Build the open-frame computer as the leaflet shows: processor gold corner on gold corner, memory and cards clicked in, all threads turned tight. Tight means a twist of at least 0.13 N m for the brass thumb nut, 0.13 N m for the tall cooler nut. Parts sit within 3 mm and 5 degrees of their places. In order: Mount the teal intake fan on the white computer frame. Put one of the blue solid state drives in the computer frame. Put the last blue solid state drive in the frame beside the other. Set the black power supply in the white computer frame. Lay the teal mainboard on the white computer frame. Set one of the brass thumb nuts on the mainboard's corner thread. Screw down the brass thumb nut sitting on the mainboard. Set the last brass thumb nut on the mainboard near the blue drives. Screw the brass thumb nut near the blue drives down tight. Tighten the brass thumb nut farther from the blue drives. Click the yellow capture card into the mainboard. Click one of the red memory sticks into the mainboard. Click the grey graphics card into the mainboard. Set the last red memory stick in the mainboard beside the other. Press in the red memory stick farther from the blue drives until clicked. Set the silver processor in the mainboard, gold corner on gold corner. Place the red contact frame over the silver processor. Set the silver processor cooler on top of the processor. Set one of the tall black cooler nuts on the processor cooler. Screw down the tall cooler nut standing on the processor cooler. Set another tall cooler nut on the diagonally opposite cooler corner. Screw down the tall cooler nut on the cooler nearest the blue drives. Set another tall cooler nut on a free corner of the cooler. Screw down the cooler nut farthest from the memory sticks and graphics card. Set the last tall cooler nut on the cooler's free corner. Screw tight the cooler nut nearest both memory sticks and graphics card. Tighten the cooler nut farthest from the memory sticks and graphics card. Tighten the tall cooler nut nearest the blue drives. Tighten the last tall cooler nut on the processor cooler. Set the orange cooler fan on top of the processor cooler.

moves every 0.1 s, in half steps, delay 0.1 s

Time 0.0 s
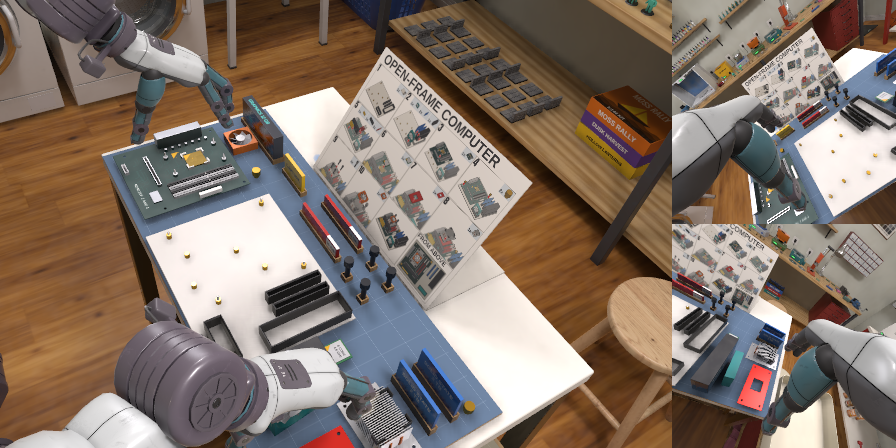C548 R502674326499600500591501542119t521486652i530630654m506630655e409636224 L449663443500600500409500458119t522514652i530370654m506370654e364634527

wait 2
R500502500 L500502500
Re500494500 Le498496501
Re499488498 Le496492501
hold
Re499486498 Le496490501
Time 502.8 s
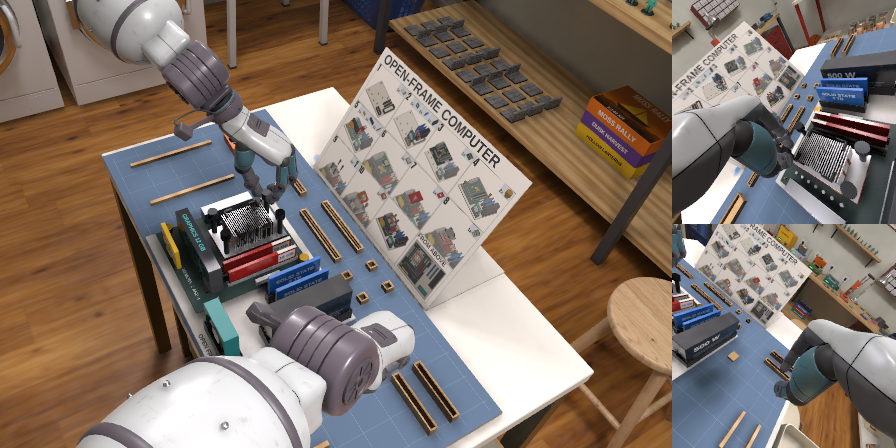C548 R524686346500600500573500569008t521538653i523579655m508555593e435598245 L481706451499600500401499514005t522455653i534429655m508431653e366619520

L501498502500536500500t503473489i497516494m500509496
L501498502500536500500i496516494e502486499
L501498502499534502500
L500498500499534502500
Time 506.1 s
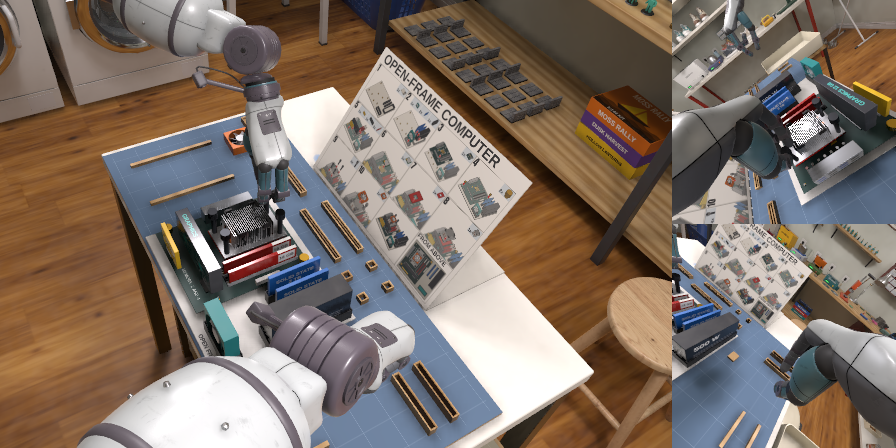C548 R524686346500600500573500569008t521538653i523579655m508555593e435598245 L481706451500600500458500591011t521457652i535425655m508427654e372629516

Lt500506500i499495499m501490500
L500500500500498500500t500503500m500496500
Lm500500501
Li500501500
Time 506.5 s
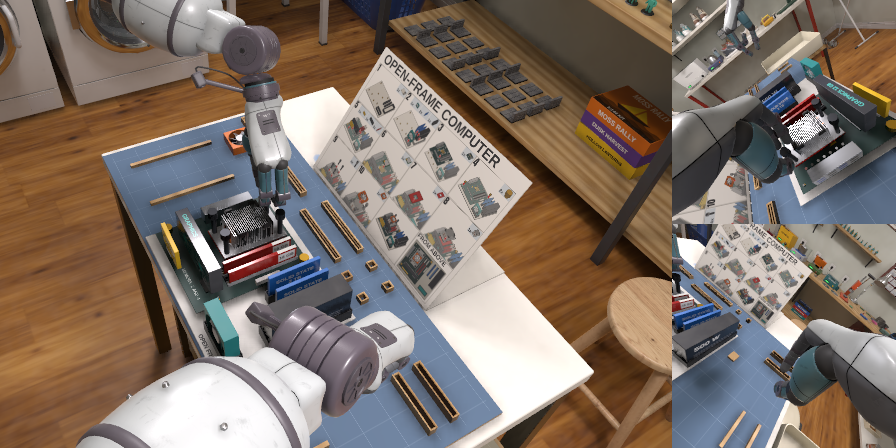C548 R524686346500600500573500569008t521538653i523579655m508555593e435598245 L481706451500600500457500590025t521464653i534419654m509418654e371629516

L500498500m500502500
L500496500
L500494500
L500494500
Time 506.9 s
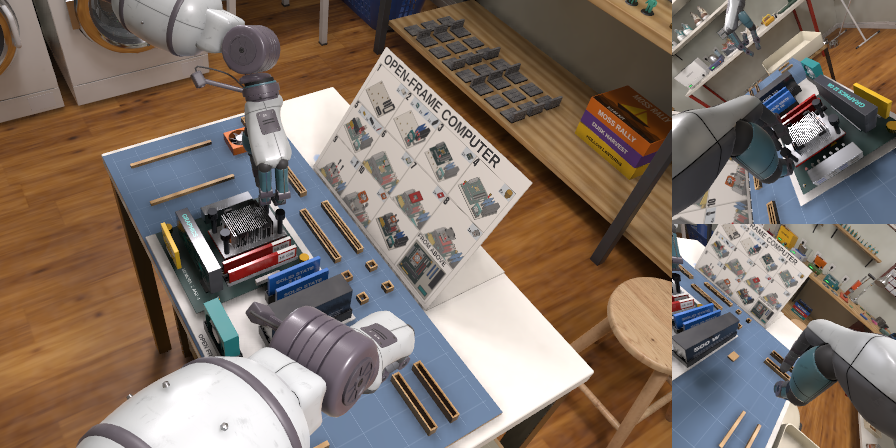C548 R524686346500600500573500569008t521538653i523579655m508555593e435598245 L481705451500600500457500590024t521465653i534420654m509420654e371629516

L502494499
L502496499
L499498498500490500500
L499500498500476500500
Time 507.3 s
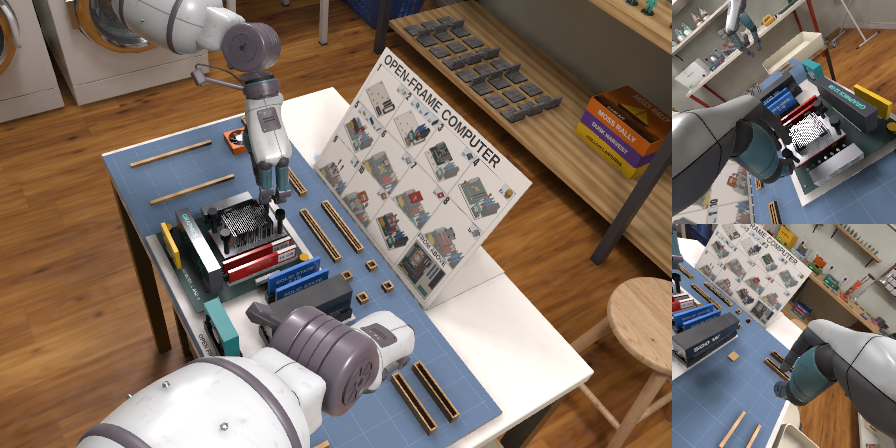C548 R524686346500600500573500569008t521538653i523579655m508555593e435598245 L481704451500600500454500589024t521465653i534420654m509420654e371628516

L500500500500460500500
L498500501500448500500e481450520
L498500501500442500500e486430517
L500498500499442498500
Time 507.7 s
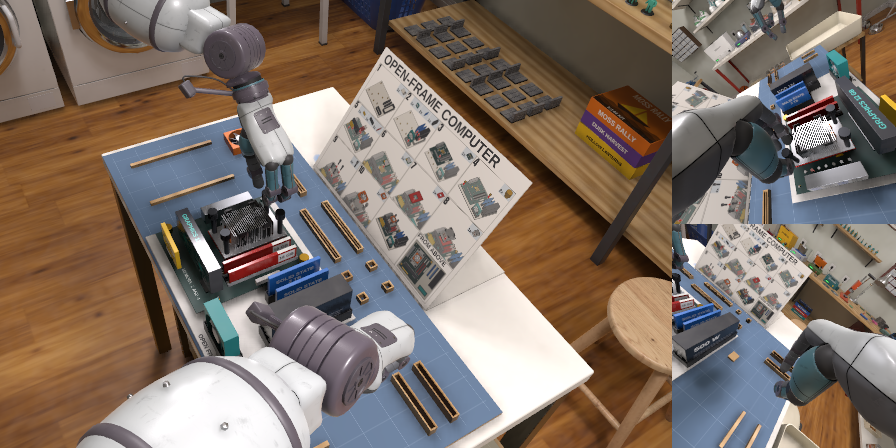C548 R524686346500600500573500569008t521538653i523579655m508555593e435598245 L481704451499600500430499572024t521465653i534420654m509420654e368623519

L499500498499446498500
L497502497500448500500e490498507
L498504499500444500500e484548509
L498506499502438499500e483584505
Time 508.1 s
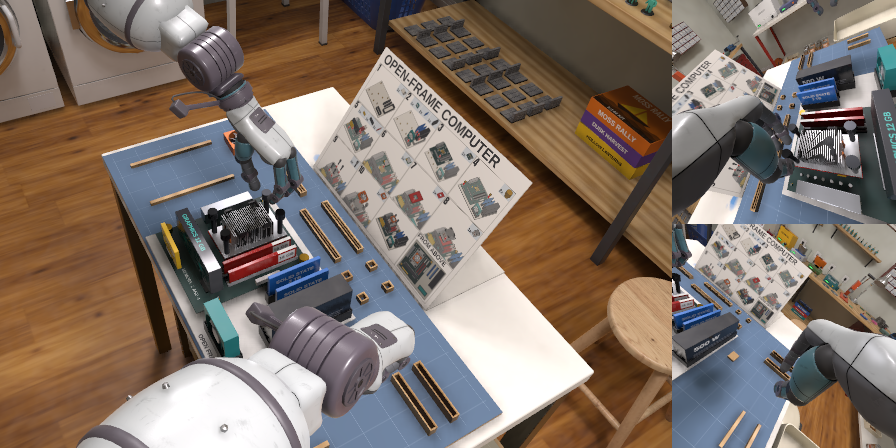C548 R524686346500600500573500569008t521538653i523579655m508555593e435598245 L481704450499600499408499539024t521465653i534420654m509420654e367614520

L501502502502442499500e489578499
L501500502501456498500
L500502500502472499500
hold
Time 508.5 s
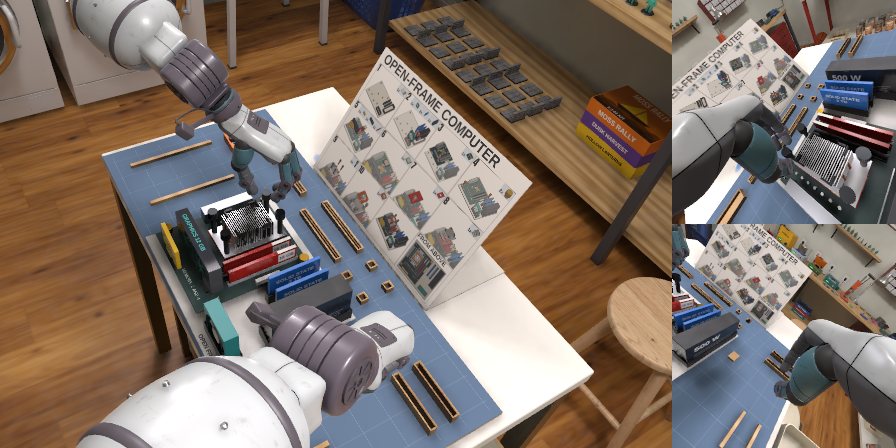C548 R524686346500600500573500569008t521538653i523579655m508555593e435598245 L481705451499600499400499501024t521465653i534420654m509420654e365629521

hold
L500500500
hold
L500502500t500498500i500502500m500503500
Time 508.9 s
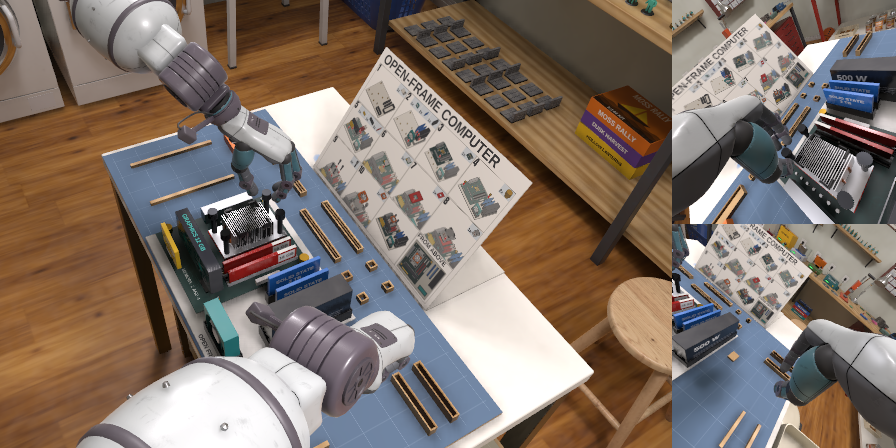C548 R524686346500600500573500569008t521538653i523579655m508555593e435598245 L481705451499600500400499500024t521465653i534420654m509420654e365629520

L499506498t500496500i500504500m500505500
L499508498502498499500
Lt500497500i500504500m500505500
Lt500497500i500504500m500505500
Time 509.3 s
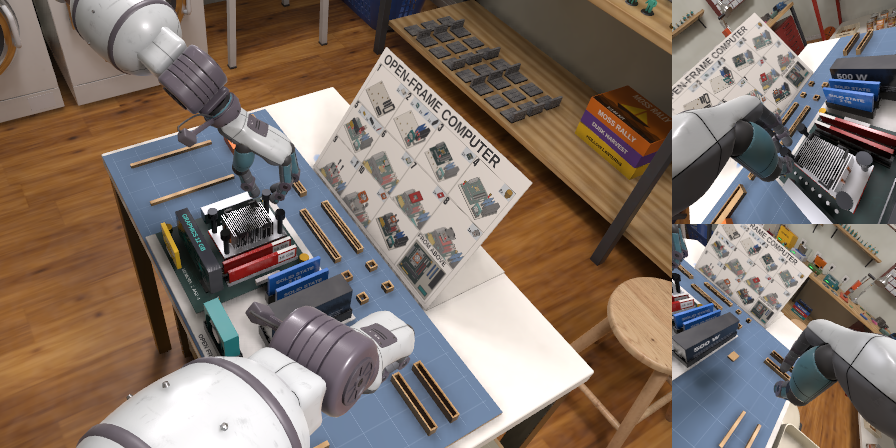C548 R524686346500600500573500569008t521538653i523579655m508555593e435598245 L481706450499600501400499499016t522461653i534424654m509425654e365629520

Li500504500m500505500
Lt500497500i500504500m499500500
Lt500497500i499504500
Lt500497500i499499500
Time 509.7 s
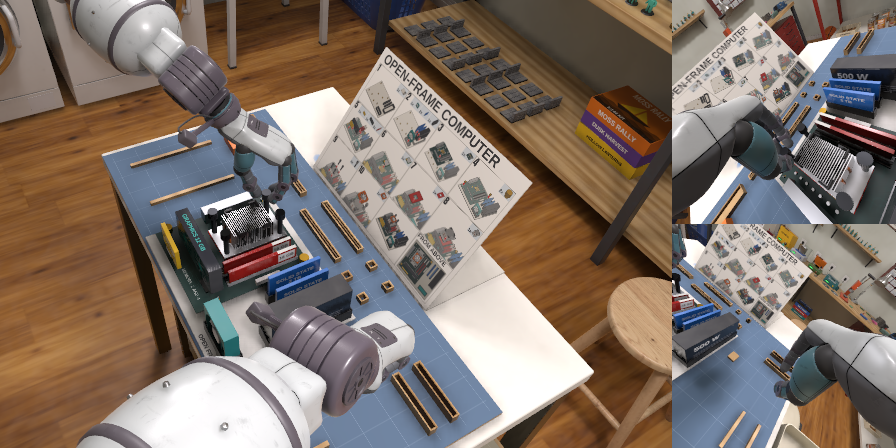C548 R524686346500600500573500569008t521538653i523579655m508555593e435598245 L481706451499600501400499499011t522458653i534428655m509427655e365629520

Lt501493498i499504499m500506498
Lt501486495i499507497m500509496
Lt502484494i498510496m500510496
L500500500500510500500t502483494i498510496
L501498502500524500500t502482494m499509496
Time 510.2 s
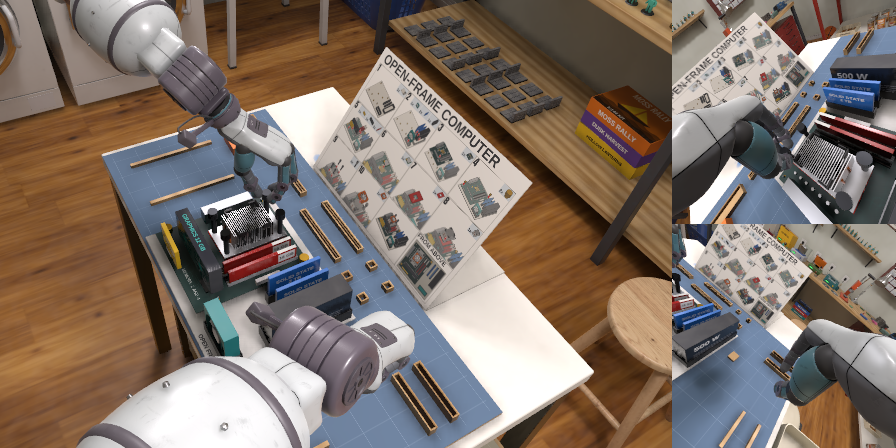C548 R524686346500600500573500569008t521538653i523579655m508555593e435598245 L481706450499600501400499500007t522456652i534429654m509429654e365629520

L499498502500534500500i498510497m499509496
L499498502498538501500t501481493
L501498502498538501500t502479492i498512496m500511496e497482505
L501498502498536501500t502476491i497514495m500512495
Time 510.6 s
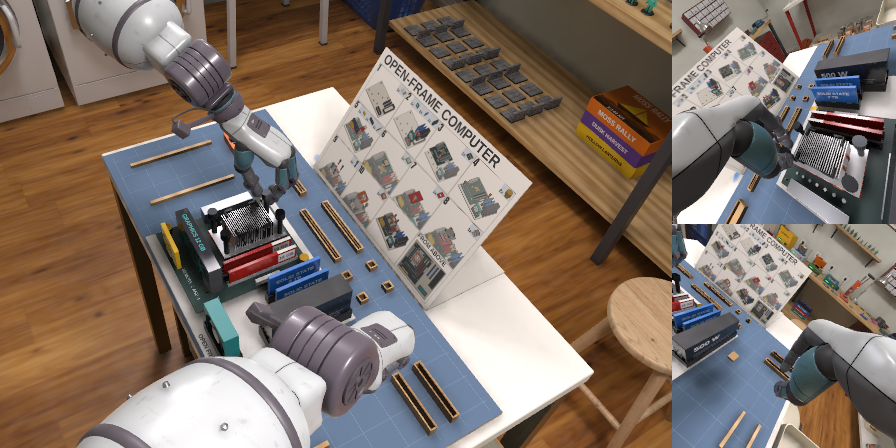C548 R524686346500600500573500569008t521538653i523579655m508555593e435598245 L481706451499600501403499524006t522455652i534428654m508429654e364627521

L501498502500534500500t502475490
L501498502500534500500m499512494
L501498502500534500500
L501498502498532501500
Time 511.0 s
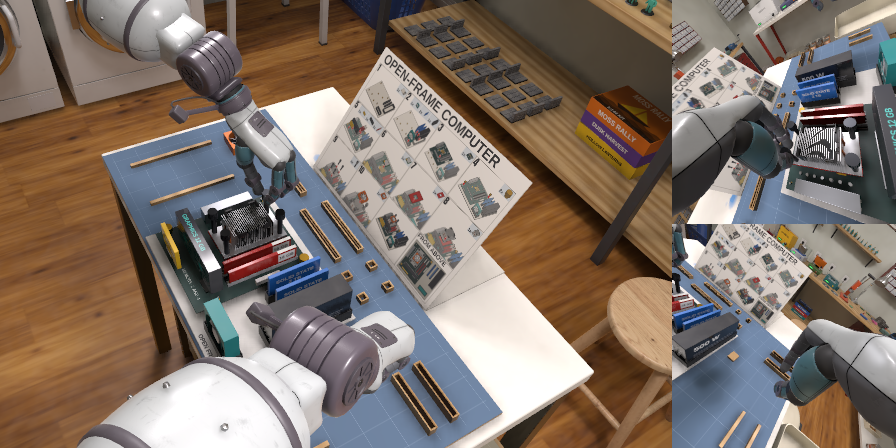C548 R524686346500600500573500569008t521538653i523579655m508555593e435598245 L481706451500600501411499545006t523455652i534429655m509430654e364626521

L501498502498530501500e507504494
L501498502501530502500
L501498502501530502500
L501498502500528500500
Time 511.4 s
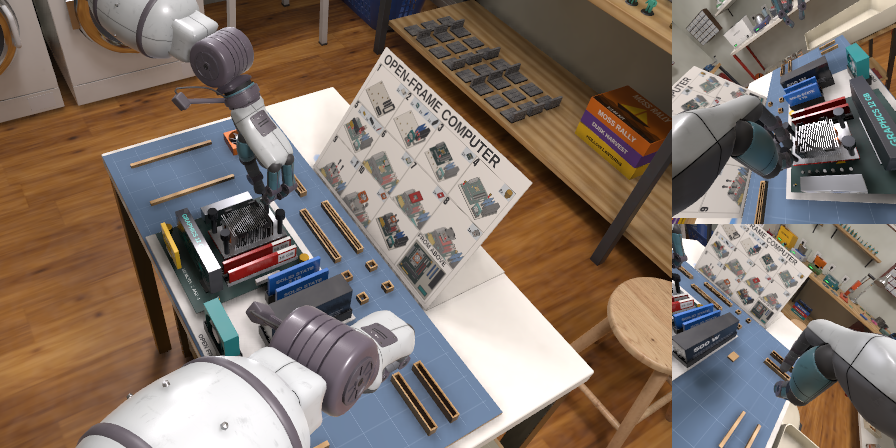C548 R524686346500600500573500569008t521538653i523579655m508555593e435598245 L481706451500600500424499565006t523455652i533428655m508430654e365627520

L500498500500528500500
L500498500500526500500
L500498500501526502500t500476490i498514494
L500498500501524502500e516504489
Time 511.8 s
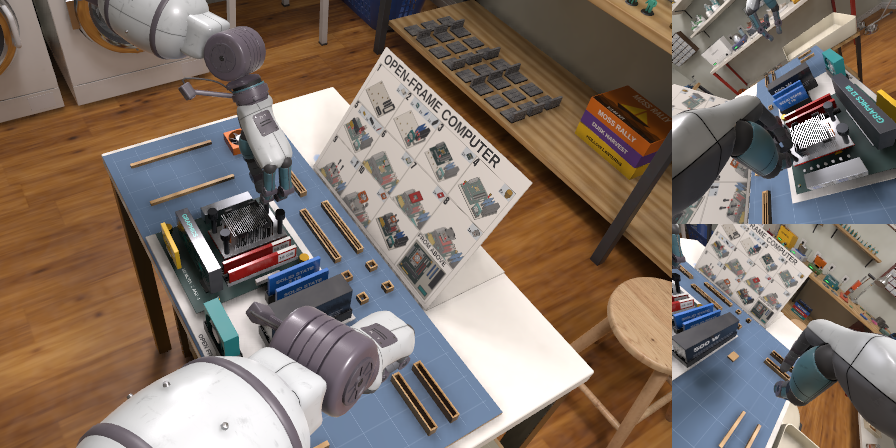C548 R524686346500600500573500569008t521538653i523579655m508555593e435598245 L481706451500600500439500579006t523455652i533428655m508430654e367632518

L500498500501524502500
L498498501500522500500
L498498501500518500500
hold
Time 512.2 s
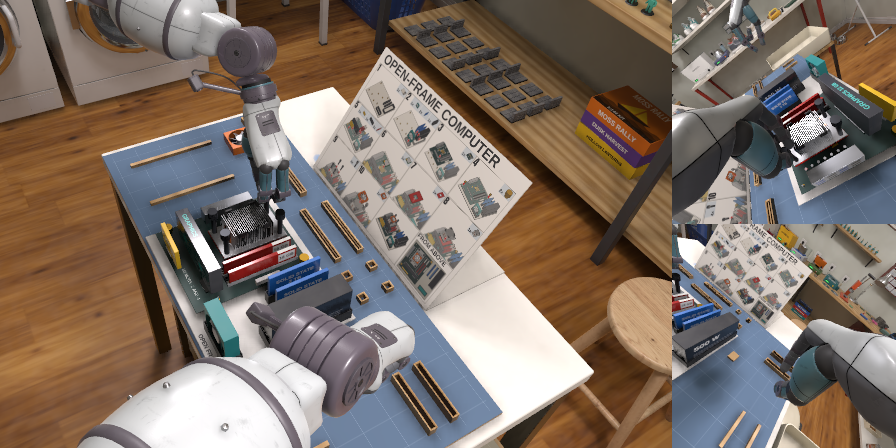C548 R525686346500600500573500569008t521538653i523579655m508555593e435598245 L481706451501600500455500589005t523455652i535430654m508430654e370634516

hold
hold
L500498500t500488496i498506498m500506497
Lt500499500i500500501m500501500
Lt500501500i500499500m500499500
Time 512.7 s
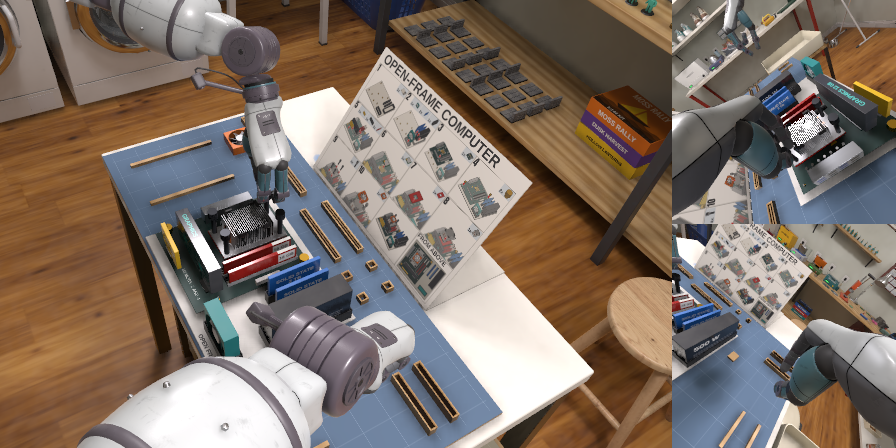C548 R524686346500600500573500569008t521538653i523579655m508555593e435598245 L481706451500600500457500590006t523456652i535429654m508429654e370634516

hold
Lt500500499i500499499m500499499
Lt500501500m500499500
Lt500504500i500495500m500495500
Lt499508500i500492500m500491500
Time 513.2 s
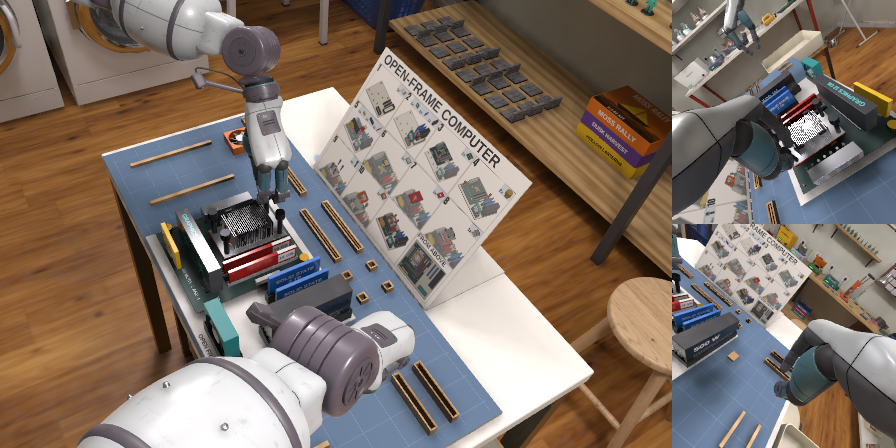C548 R524686346500600500573500569008t521538653i523579655m508555593e435598245 L481706451500600500457500590010t523458652i535427654m508427654e371634516

Lt499507501i499492501m501491500
Lt499503500i499496500m501496500
Lt500500501i499500500
L500498500
